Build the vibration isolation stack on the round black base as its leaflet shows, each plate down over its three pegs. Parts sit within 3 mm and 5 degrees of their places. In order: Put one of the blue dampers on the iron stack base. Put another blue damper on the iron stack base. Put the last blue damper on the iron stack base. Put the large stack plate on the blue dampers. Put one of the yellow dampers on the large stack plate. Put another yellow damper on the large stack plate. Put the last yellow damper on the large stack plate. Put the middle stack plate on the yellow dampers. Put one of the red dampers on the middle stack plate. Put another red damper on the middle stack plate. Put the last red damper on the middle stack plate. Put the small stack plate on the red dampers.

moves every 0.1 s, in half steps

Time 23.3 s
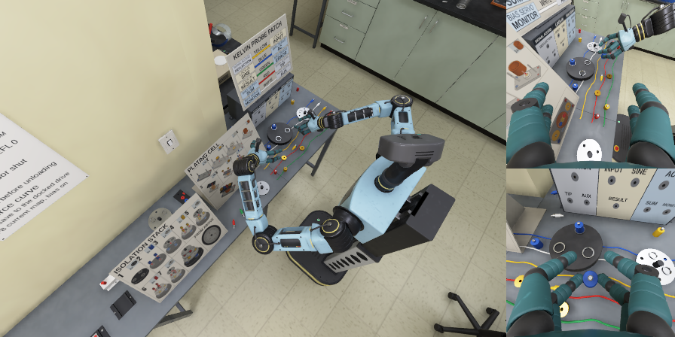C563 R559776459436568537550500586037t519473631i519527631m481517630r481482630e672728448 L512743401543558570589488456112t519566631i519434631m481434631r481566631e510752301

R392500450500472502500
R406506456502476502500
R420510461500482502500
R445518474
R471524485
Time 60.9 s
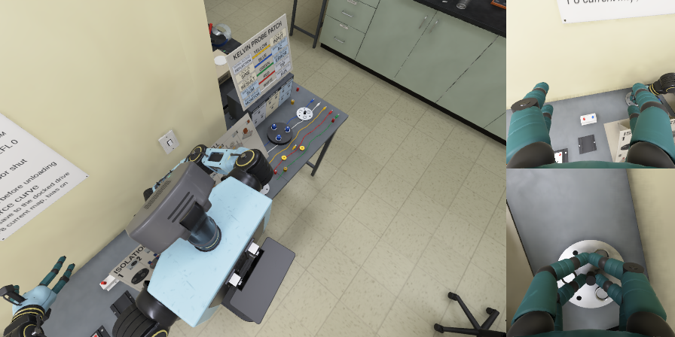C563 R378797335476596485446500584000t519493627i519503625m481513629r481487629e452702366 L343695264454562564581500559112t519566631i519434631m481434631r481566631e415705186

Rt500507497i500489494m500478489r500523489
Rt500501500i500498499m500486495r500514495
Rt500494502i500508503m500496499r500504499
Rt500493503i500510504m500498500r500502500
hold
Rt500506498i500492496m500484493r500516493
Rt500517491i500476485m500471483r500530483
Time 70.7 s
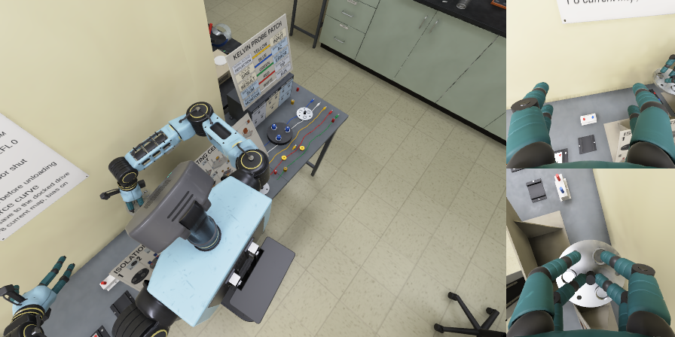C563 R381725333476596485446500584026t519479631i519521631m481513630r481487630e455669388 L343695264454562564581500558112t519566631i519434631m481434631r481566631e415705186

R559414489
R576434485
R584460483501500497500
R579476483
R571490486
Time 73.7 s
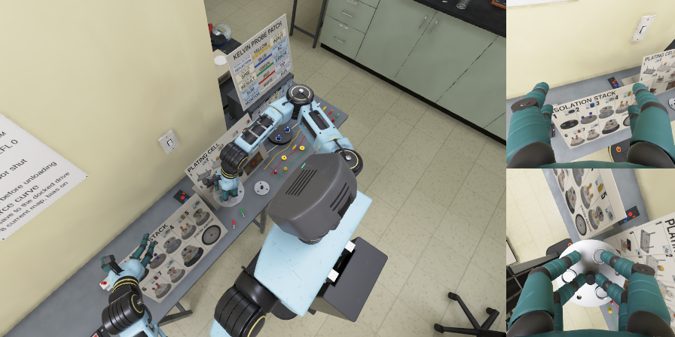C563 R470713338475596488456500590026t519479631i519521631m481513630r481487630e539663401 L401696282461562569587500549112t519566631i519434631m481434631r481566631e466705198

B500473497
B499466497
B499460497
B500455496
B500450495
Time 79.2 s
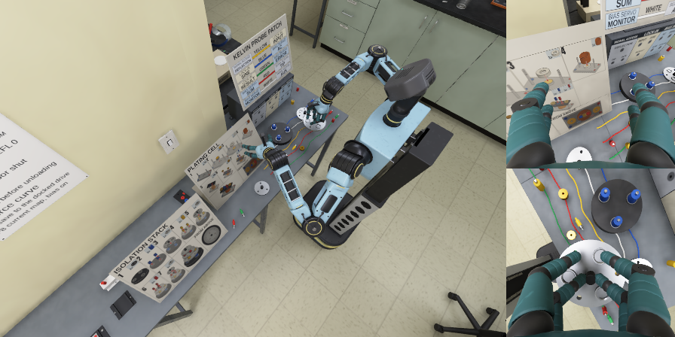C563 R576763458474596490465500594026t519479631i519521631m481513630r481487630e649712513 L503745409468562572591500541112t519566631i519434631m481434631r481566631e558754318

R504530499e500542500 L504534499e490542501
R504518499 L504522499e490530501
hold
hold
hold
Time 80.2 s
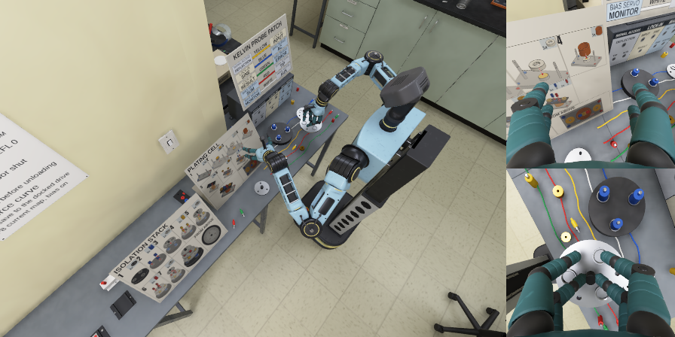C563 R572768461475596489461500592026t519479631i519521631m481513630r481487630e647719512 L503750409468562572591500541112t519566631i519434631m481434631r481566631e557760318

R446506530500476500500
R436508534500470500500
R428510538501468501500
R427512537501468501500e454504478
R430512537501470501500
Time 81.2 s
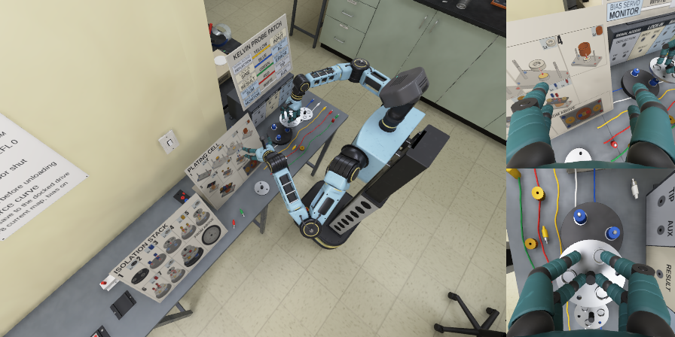C563 R546776473481596480431501572026t519479631i519521631m481513630r481487630e631723504 L503750409468562572591500541112t519566631i519434631m481434631r481566631e557760318

hold
hold
hold
hold
hold
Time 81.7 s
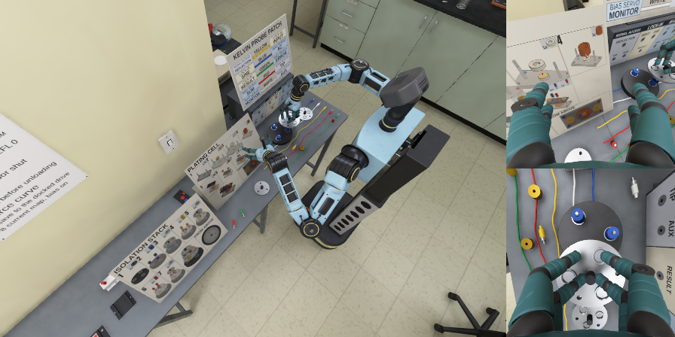C563 R546777473480596481431500572026t519479631i519521631m481513630r481487630e631724504 L503750409468562572591500541112t519566631i519434631m481434631r481566631e557760318

hold
hold
hold
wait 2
R496494490
R483494480
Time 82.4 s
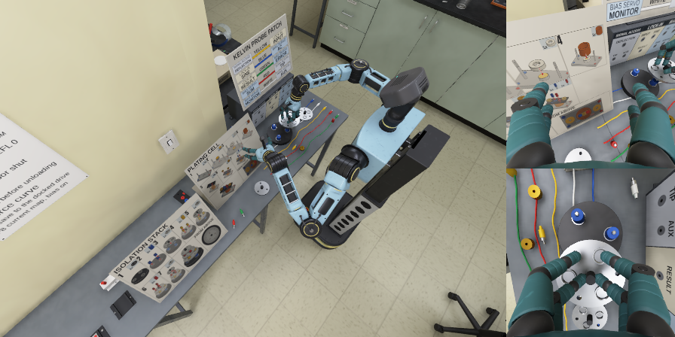C563 R546777473480596481431500572026t519479631i519521631m481513630r481487630e631724504 L503750409468562572591500541112t519566631i519434631m481434631r481566631e557760318

R472496468
R465496464501500499500
R463498458
R463498458
R467502463
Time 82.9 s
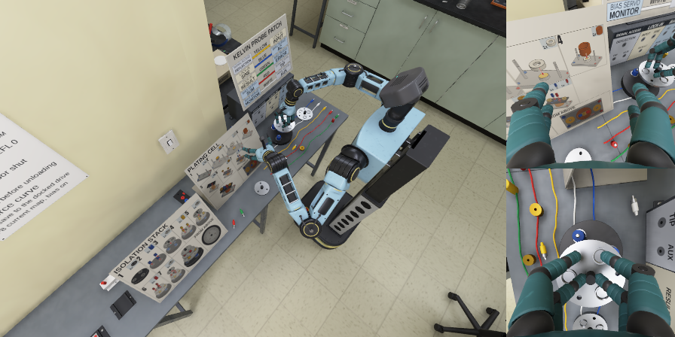C563 R538778465481596481431501572026t519479631i519521631m481513630r481487630e622724497 L503750409468562572591500541112t519566631i519434631m481434631r481566631e557760318

R472504468e467496465
R483510480
R492514489
R500516497
R503512500
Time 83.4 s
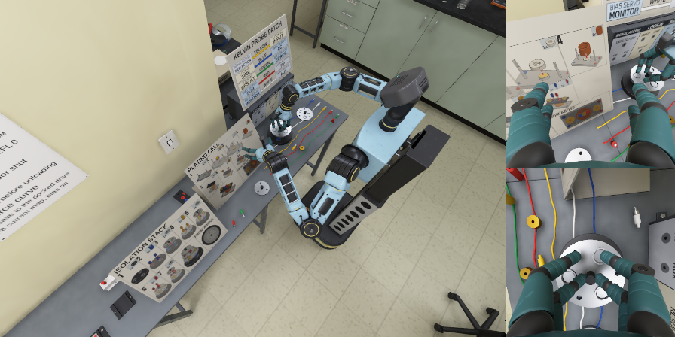C563 R533781461481596481431501572026t519479631i519521631m481513630r481487630e618725492 L503750409468562572591500541112t519566631i519434631m481434631r481566631e557760318

R504508502
R506506500
hold
hold
hold
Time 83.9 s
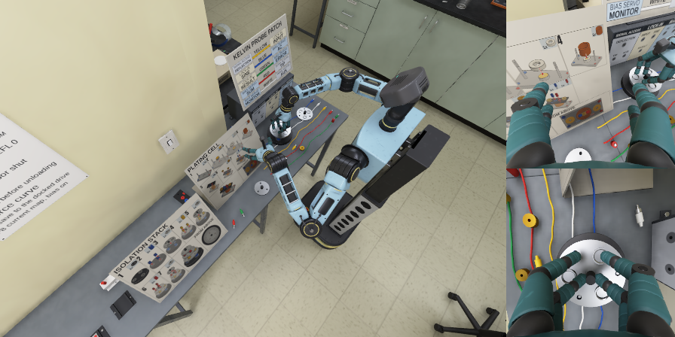C563 R533783461481596481431500572026t519479631i519521631m481513630r481487630e618726492 L503750409468562572591500541112t519566631i519434631m481434631r481566631e557760318

R503498500
R503500500
hold
hold
hold
Rm500507499r500493499
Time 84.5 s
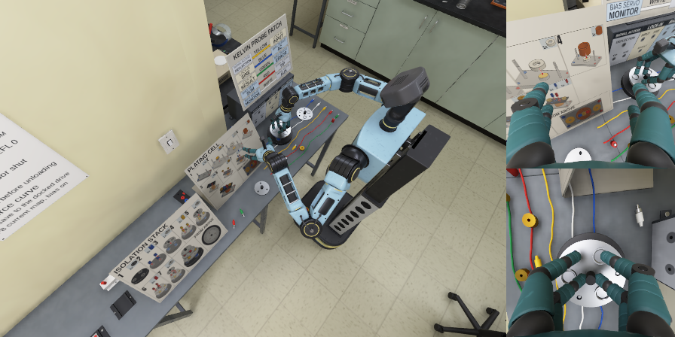C563 R533784461481596481431500572026t519479631i519521631m481513630r481487630e618726492 L503750409468562572591500541112t519566631i519434631m481434631r481566631e557760318

Rm500506498r500494498
hold
Rm500508500r500492500
R503502500m500504502r500496502 L503498500
Rm500501502r500499502
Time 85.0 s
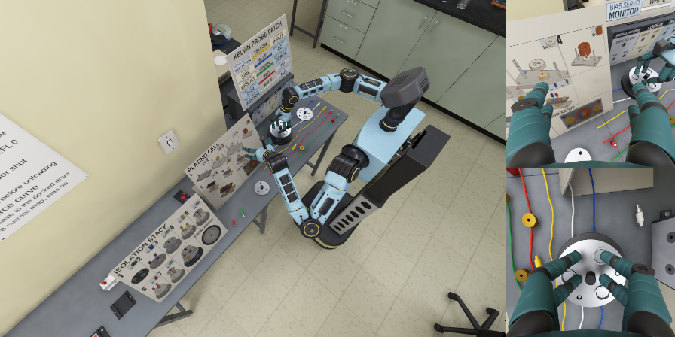C563 R533784461481596481431500572026t519479631i519521631m481521629r481479629e618726491 L503750409468562572591500541112t519566631i519434631m481434631r481566631e557760318

Rm500499502
Rr500503502
Rr500504502
Rr500504502
Rr500500501
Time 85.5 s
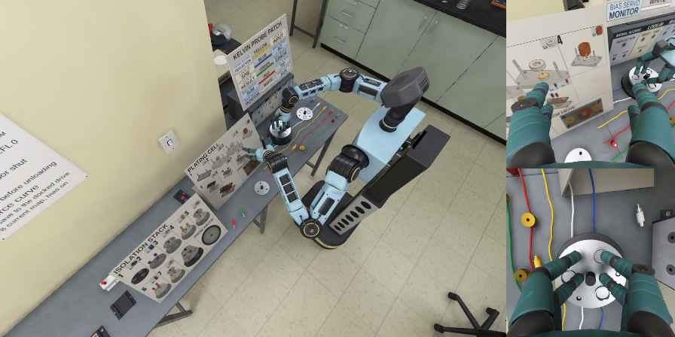C563 R533784461481596481431500572026t519479631i519521631m481520631r481483632e618726491 L503750409468562572591500541112t519566631i519434631m481434631r481566631e557760318

Rr500498499
Rr500496499
R503496500t500496500i500503500m500504500r500493499
R506480500
R507464504m500504500r500493500
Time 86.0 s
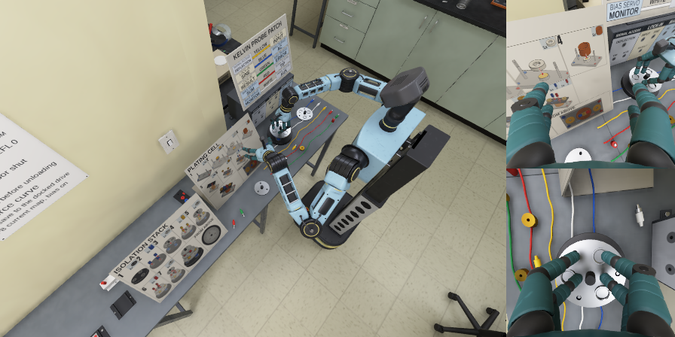C563 R533784461481596481431500572029t519478631i519522631m481522631r481480631e618726492 L503750409468562572591500541112t519566631i519434631m481434631r481566631e557760318

R516456526498502504500
R527460554497504508500r500499500
R541476583495512518500e571496568
R550492601494520525500
R556504607491524531500
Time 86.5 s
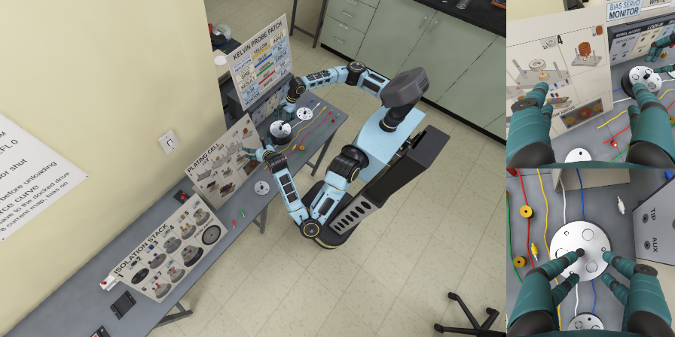C563 R537777471473594481434497575033t519475631i519524631m481524631r481475631e629724503 L503750409468561572591500541112t519566631i519434631m481434631r481566631e557760318

R554508603489526532500
R553510596489526532500
R551510590488526534500
R551510587489526535500e614520526
R552506586489526535500
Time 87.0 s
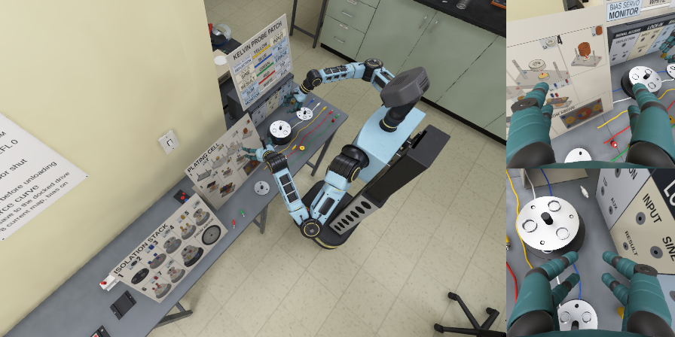C563 R548778493447583482452489587033t519475631i519524631m481524631r481475631e656730513 L503750409468561572591500541112t519566631i519434631m481434631r481566631e557760318

R553504582489528535500
R554504579489528535500
R552504577489526535500
R552504577491526534500
R548506579489526535500
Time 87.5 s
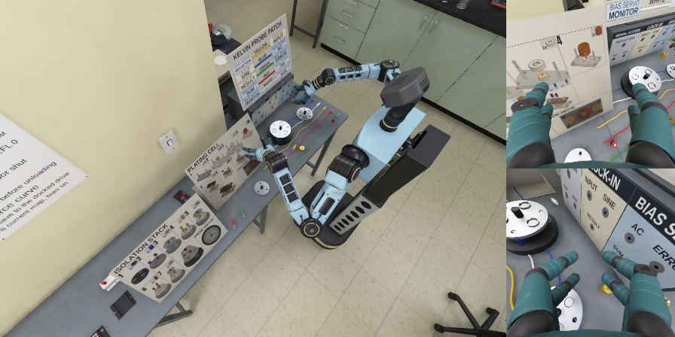C563 R560779513422562490477486596033t519475631i519524631m481524631r481475631e678733514 L503750409468561572591500541112t519566631i519434631m481434631r481566631e557760318

R544510580489528535500
R539516584491528537500
R534520587491528537500
R526524594492528535500
R518524602491528534500
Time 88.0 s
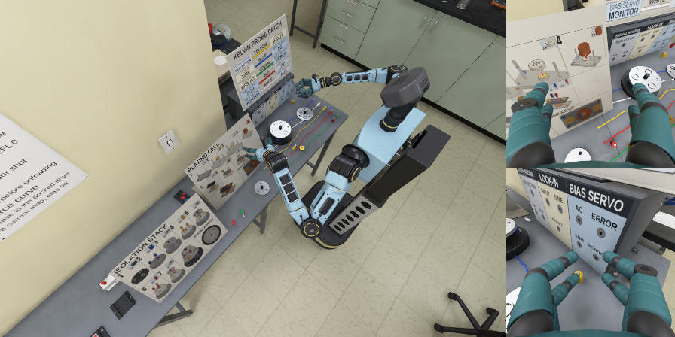C563 R567782532408539504500491600033t519475631i519524631m481524631r481475631e689740509 L503750409468562572591500541112t519566631i519434631m481434631r481566631e557760318

R502518606491528534500
R487510604491526534500
R468498588492522527500
R458490568495516518500
R457490544497510511500
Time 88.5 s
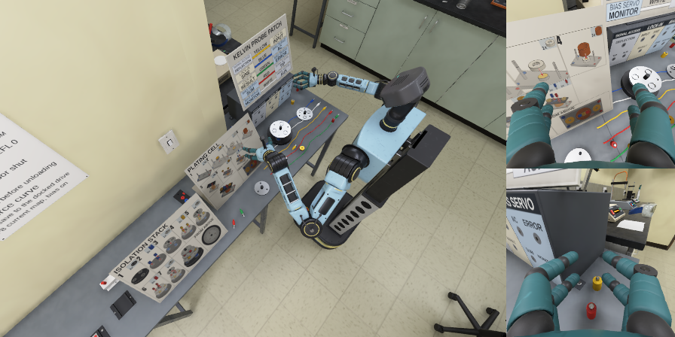C563 R565783552404521517517499599033t519475631i519524631m481524631r481475631e680758502 L503750409468562572591500541112t519566631i519434631m481434631r481566631e557760318

R467496526
R480500511
hold
hold
hold
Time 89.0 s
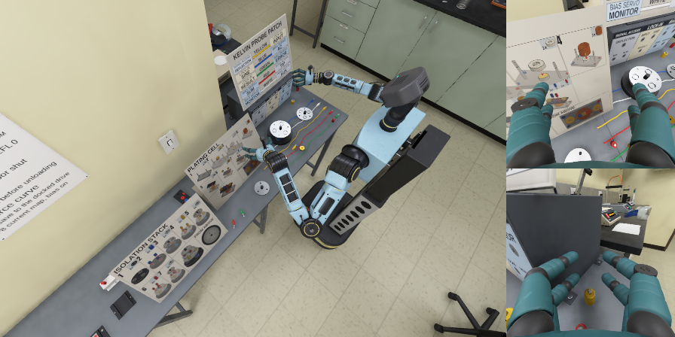C563 R559783557404518520520500598033t519475631i519524631m481524631r481475631e673760501 L503750409468562572591500541112t519566631i519434631m481434631r481566631e557760318

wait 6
R500500497
hold
hold
R501498499
hold
R503500500
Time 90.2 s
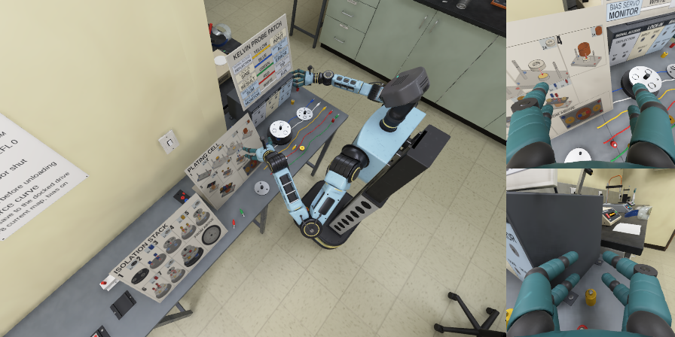C563 R559783557404518520520500598033t519475631i519524631m481524631r481475631e673760501 L503750409468562572591500541112t519566631i519434631m481434631r481566631e557760318

R503510500
R503522497
R503534497
R503540497
R504540499
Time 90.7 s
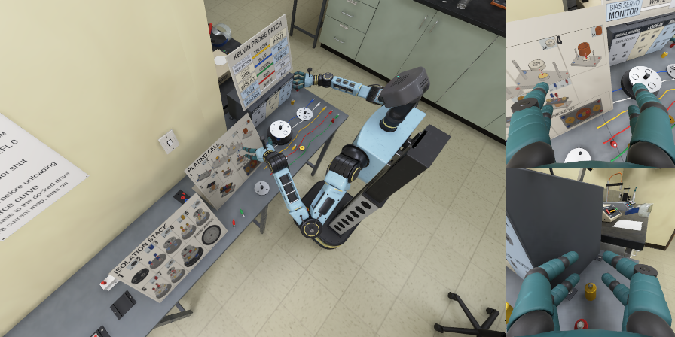C563 R559788557404518520520500598033t519475631i519524631m481524631r481475631e671763499 L503750409468562572591500541112t519566631i519434631m481434631r481566631e557760318

R503534497
R501528499e485506493
R501520499
R501512499
hold
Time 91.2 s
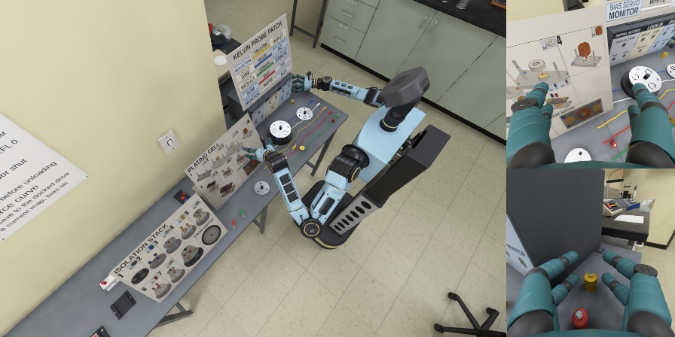C563 R559794557404517520520500598033t519475631i519524631m481524631r481475631e668765497 L503750409468562572591500541112t519566631i519434631m481434631r481566631e557760318

hold
hold
Rm500492500r500508500
Rm500487497r500513497
R501498499m500486496r500514496
Rm500486495r500514495
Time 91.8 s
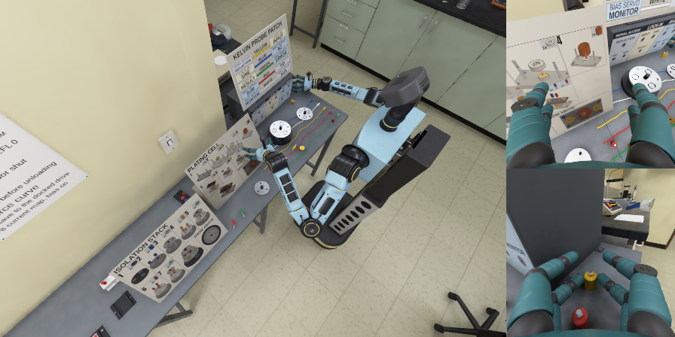C563 R559794557404518520520500598033t519475631i519524631m481516630r481484630e668765497 L503750409468562572591500541112t519566631i519434631m481434631r481566631e557760318

Rm500486494r500514494
hold
hold
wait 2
R501484499
R504468499
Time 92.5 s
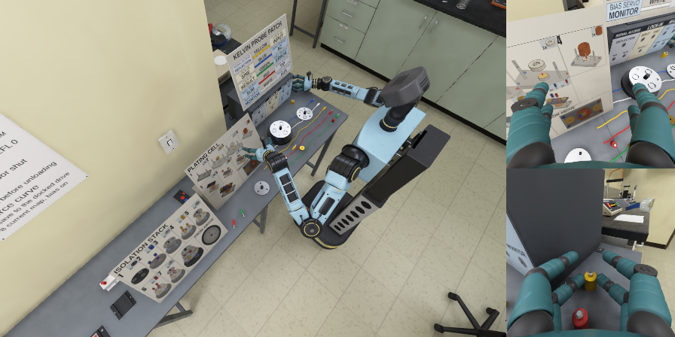C563 R559794557404518520520500598033t519475631i519524631m481515629r481485629e668765497 L503750409468562572591500541112t519566631i519434631m481434631r481566631e557760318

R514454489
R530450477
R550456454500496500500
R566464436500492500500
R565474415501488501500
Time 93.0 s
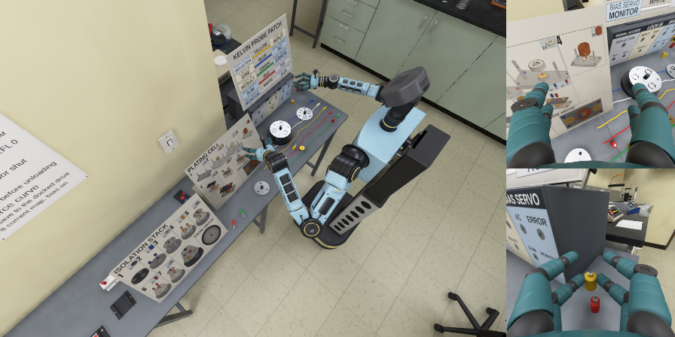C563 R566785550404518519520500598033t519475631i519524631m481515629r481485629e683760499 L503750409468562572591500541112t519566631i519434631m481434631r481566631e557760318

R552478401501484501500
R516480390501480501500
R481482388500478500500
R457484386499478501500e493484515
R447484387499478501500
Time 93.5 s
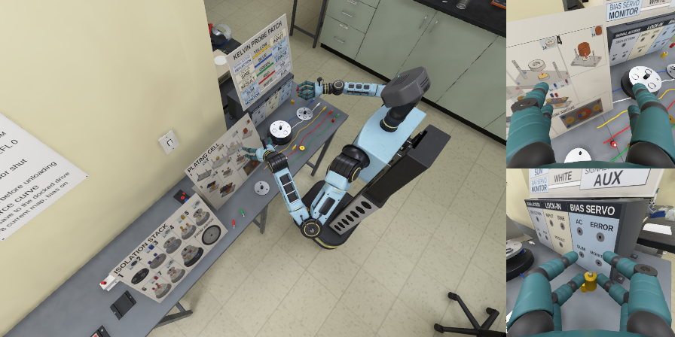C563 R569781527402518507507500600033t519475631i519524631m481515629r481485629e694756499 L503750409468562572591500541112t519566631i519434631m481434631r481566631e557760318

R446484386500480500500
R446484386500482500500
R444484384500486500500
R444484384499488501500
R446482386e427456540
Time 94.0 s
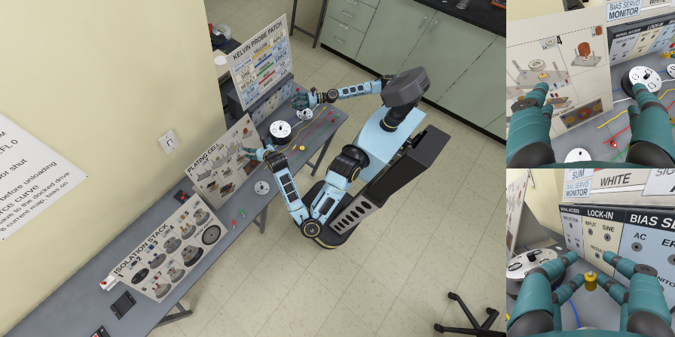C563 R555777500402517495495500600033t519475631i519524631m481515629r481485629e684749506 L503750409468562572591500541112t519566631i519434631m481434631r481566631e557760318

R447482387500496500500
R449484389
R451482389
R455478393
R460474400
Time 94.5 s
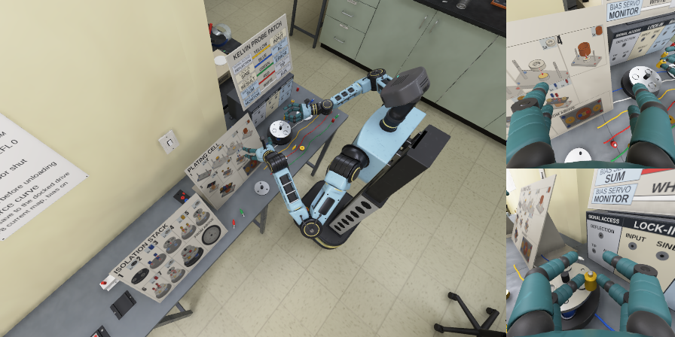C563 R543773476402517494494500600033t519475631i519524631m481515629r481485629e666744510 L503750409468562572591500541112t519566631i519434631m481434631r481566631e557760318

R465474412
R470478426
R480486447
R489498463
R495502480
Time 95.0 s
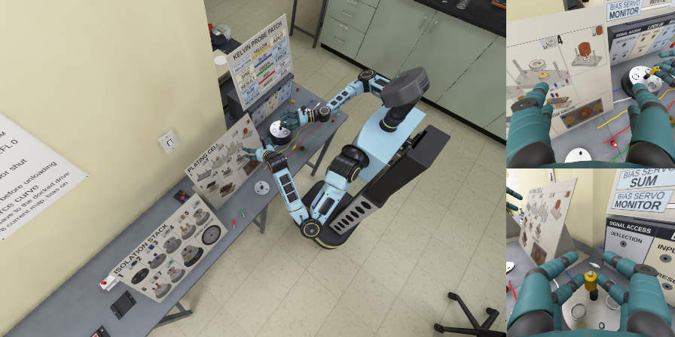C563 R538770462402518494494500600033t519475631i519524631m481515629r481485629e654744508 L503750409468562572591500541112t519566631i519434631m481434631r481566631e557760318

hold
hold
R503498500
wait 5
R504500502
hold
hold
R503498500
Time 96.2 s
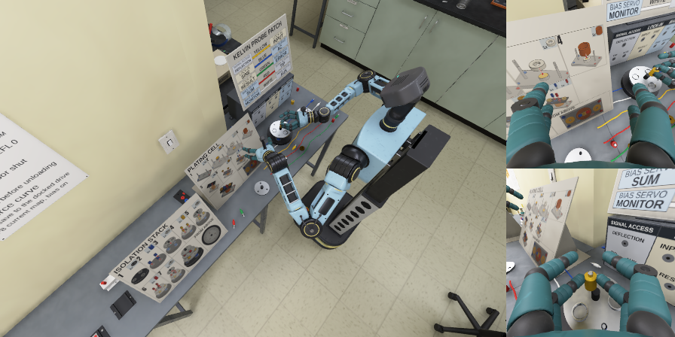C563 R537771462402518494493500600033t519475631i519524631m481515629r481485629e653745508 L503750409468562572591500541112t519566631i519434631m481434631r481566631e557760318

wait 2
R489500500
R476502498
R463504496
R459510498
R466518499
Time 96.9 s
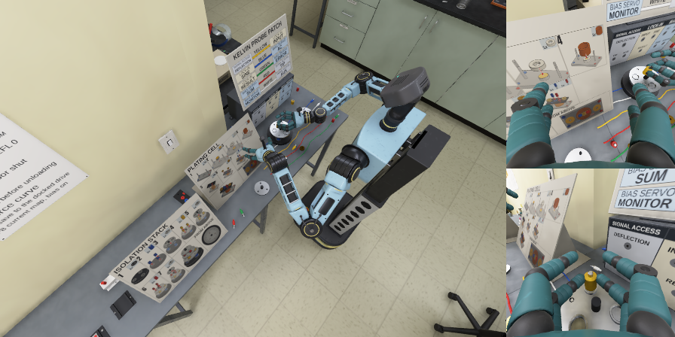C563 R531772461402517493493500600033t519475631i519524631m481515629r481485629e648746506 L503750409468562572591500541112t519566631i519434631m481434631r481566631e557760318

R477526500
R490528498
R499528499
R503522500
R503516500
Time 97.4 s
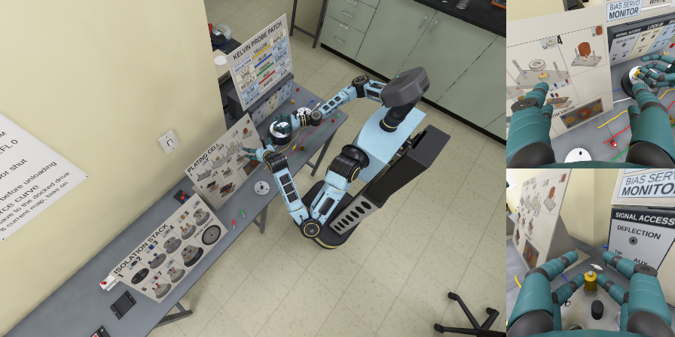C563 R528777461402517493493500600033t519475631i519524631m481515629r481485629e646750503 L503750409468562572591500541112t519566631i519434631m481434631r481566631e557760318

R503512500
R503510500501500499500
hold
R503502500
R503500500
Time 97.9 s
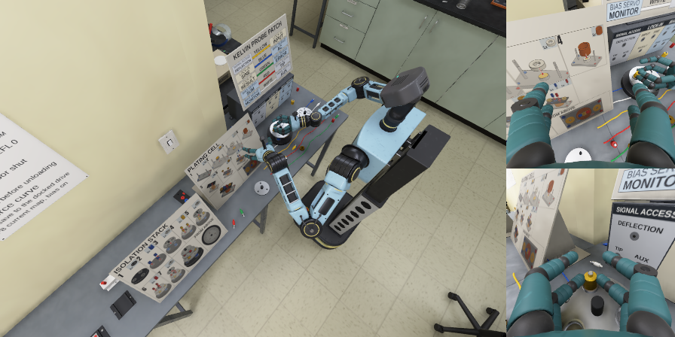C563 R528780461402518494493500600033t519475631i519524631m481515629r481485629e646750503 L503750409468562572591500541112t519566631i519434631m481434631r481566631e557760318

hold
hold
Rm500508500r500492500
Rm500507499r500493499
Rm500506498r500494498
Rm500507500r500493500
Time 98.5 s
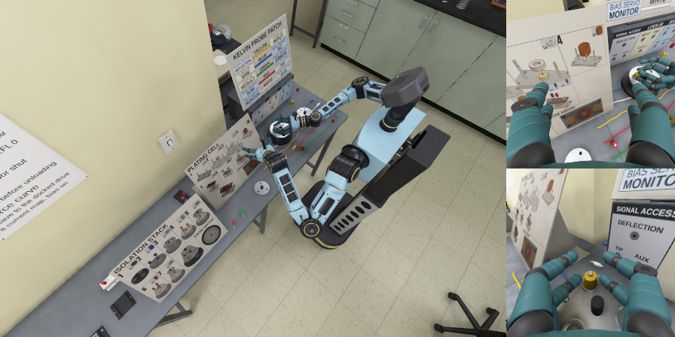C563 R528780461402518494493500600033t519475631i519524631m481521628r481479628e646751503 L503750409468562572591500541112t519566631i519434631m481434631r481566631e557760318

Rm500503502r500497502
Rm500501502r500499502
Rm500499502r500501502
hold
Rr500501501
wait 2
R503480500
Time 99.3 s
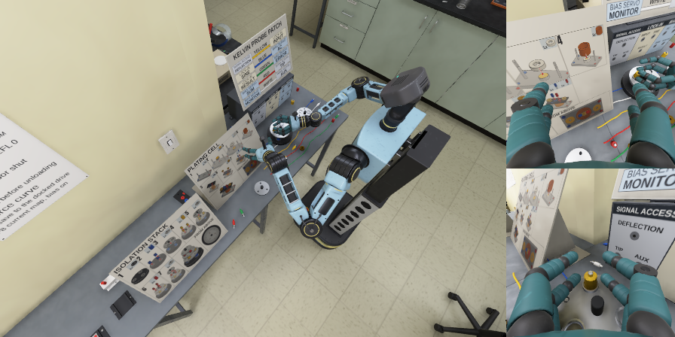C563 R528780461402518494493500600033t519475631i519524631m481523631r481477631e646751503 L503750409468562572591500541112t519566631i519434631m481434631r481566631e557760318

R506462500
R518456505
R534462518
R547482549
R555502583
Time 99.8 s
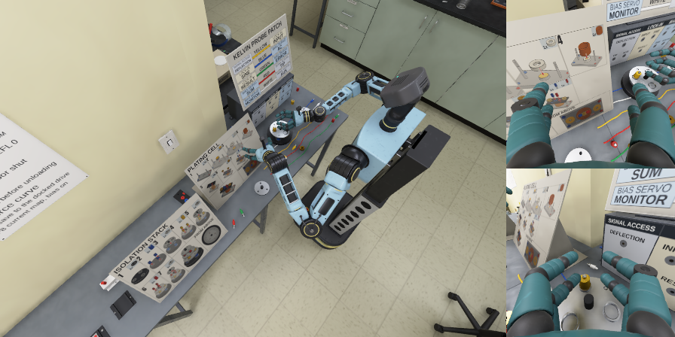C563 R534773466402518494493499600033t519475631i519524631m481523631r481477631e650745507 L503750409468561572591500541112t519566631i519434631m481434631r481566631e557760318

R556512607499502493500
R554516617500506483500e563442534
R550516618501510475500e543408536
R549518617499510470500e526382533
R547520618499512467500e509368524
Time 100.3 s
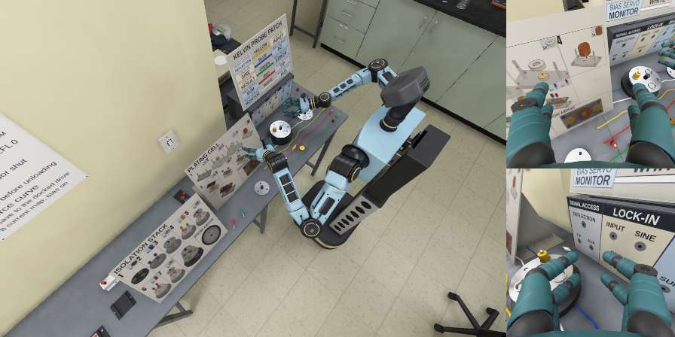C563 R545777491405532498498501600033t519475631i519524631m481523631r481477631e664732514 L503750409468561572591500541112t519566631i519434631m481434631r481566631e557760318

R547520621499512465500e493360513 Le499500501
R548516623501514463500e486368500
R547510621501514466500e485384493
R544506610501512472500e489406488
R541506594500508477500
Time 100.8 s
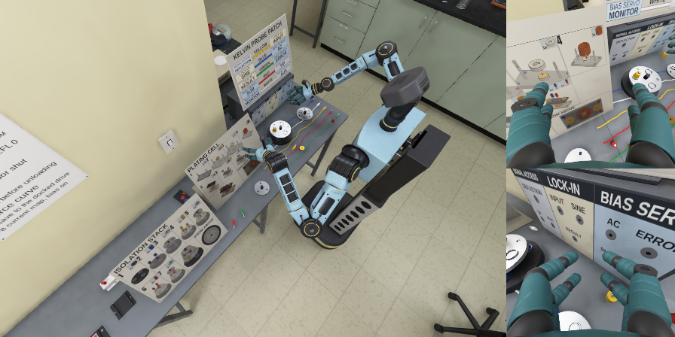C563 R554781514414551505506501600033t519475631i519524631m481523631r481477631e664708515 L503750409468561572591500541112t519566631i519434631m481434631r481566631e557760318

R531510570500506483500
R522514549
R512512524502502493500
hold
hold
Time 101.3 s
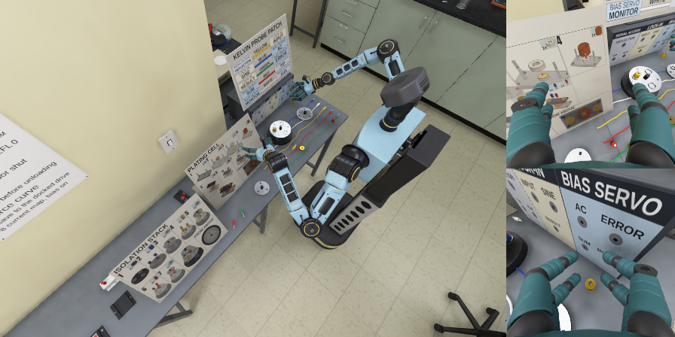C563 R558783524419558507508500600033t519475631i519524631m481523631r481477631e664704515 L503750409468562572591500541112t519566631i519434631m481434631r481566631e557760318

hold
hold
hold
hold
R503510500e493508501
R501522499e491518503
